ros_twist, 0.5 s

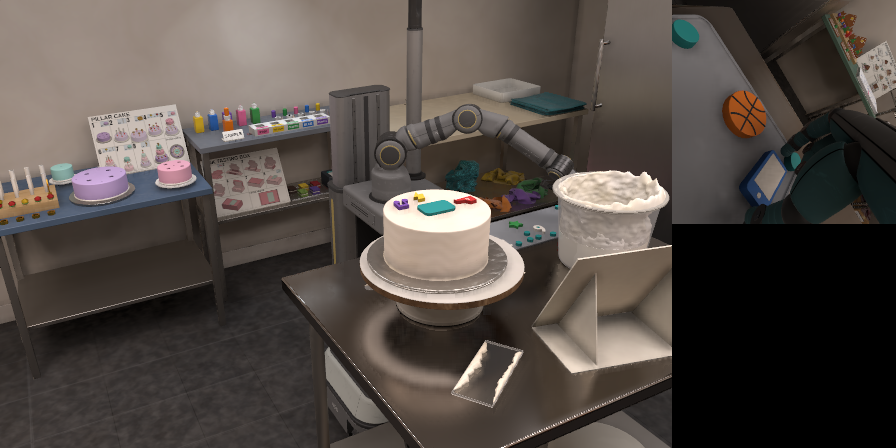R 427 492 22, 19 1 -98, -6 100 0, 37, tips 13 6 104, 13 73 105, 5 36 62. Base. Camera 1787 -978 895, -83 37 -42, 43 90 -4

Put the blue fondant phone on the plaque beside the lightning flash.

twist: {linear: {x: 0.000, y: 0.000, z: -0.003}, angular: {x: 0.00, y: 0.00, z: 0.00}}
gripper: {position: 0.029}
thumb: {thumb_x: 0.000, thumb_y: 0.012, thumb_z: 0.000}
index: {index_x: 0.000, index_y: -0.010, index_z: 0.000}
middle: {middle_x: 0.000, middle_y: 0.000, middle_z: 0.000}
cmd_vel: {linear: {x: 0.000, y: 0.000}, angular: {z: 0.000}}
